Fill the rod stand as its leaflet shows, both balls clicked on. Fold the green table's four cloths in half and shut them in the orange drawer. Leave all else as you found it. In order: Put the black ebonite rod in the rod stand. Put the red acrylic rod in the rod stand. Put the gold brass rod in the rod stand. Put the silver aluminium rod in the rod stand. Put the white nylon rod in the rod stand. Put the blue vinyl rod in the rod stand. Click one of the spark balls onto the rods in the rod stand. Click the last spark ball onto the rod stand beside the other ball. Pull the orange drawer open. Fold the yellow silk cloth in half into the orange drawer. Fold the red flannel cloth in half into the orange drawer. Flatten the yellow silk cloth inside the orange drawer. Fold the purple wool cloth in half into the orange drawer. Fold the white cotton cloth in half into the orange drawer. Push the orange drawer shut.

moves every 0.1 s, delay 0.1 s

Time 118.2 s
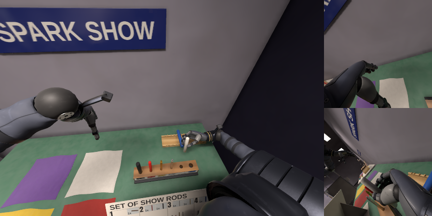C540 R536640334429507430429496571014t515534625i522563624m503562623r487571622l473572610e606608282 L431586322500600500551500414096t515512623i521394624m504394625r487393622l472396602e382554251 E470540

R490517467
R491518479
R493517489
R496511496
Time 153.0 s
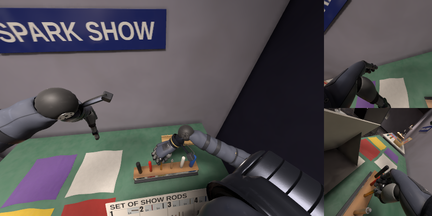C540 R501648315495600496403494475004t517546622i522565627m503564625r487579622l472581609e596613292 L431586322500600500551500414096t515512623i521394624m504394625r487393622l472396602e382554251 E470540

Rt500498500i500502500m500501500r500502500l500502500
Rt500497500i500503500m500503500r500503500l500503500
R499500500t500496500i500504500m500504500r500505500l500504500
Rt499488501i500506499m500508500r500508500l500507500
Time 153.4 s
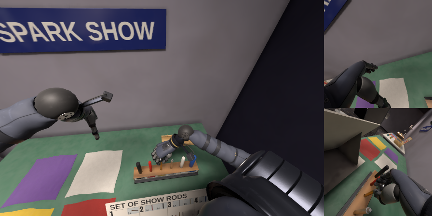C540 R501649315495600496403494475010t517543622i522568627m503567626r487581622l472584609e596613292 L431586322500600500551500414096t515512623i521394624m504394625r487393622l472396602e382554251 E470540

R498499500t499478503i499511499m501514500r500514500l500512497
R497499500t498479502i499508499r500509500l500508498
Rt499486501m501504500r500502500l500502500
R498499500t499493500m500498500r500496500l500496502
